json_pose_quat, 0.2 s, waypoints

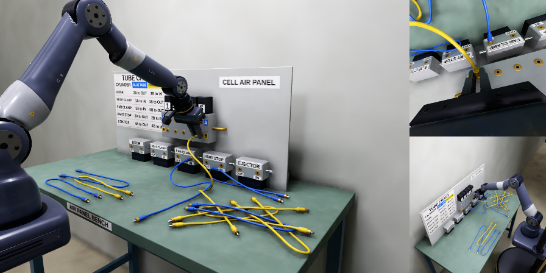R 698 -31 175, 55 3 -83, -4 100 0, 12. Base. Camera -146 -756 390, 76 62 -20, 63 -77 -1
{"arm": {"position": [0.698, -0.031, 0.175], "rotation": [0.290, -0.019, 0.957, 0.007], "gripper": 0.012}, "base": [0.000, 0.000, 0.000]}

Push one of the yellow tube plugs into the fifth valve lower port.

{"arm": {"position": [0.708, -0.031, 0.175], "rotation": [0.295, -0.017, 0.955, 0.007], "gripper": 0.000}, "base": [0.000, 0.000, -0.001]}
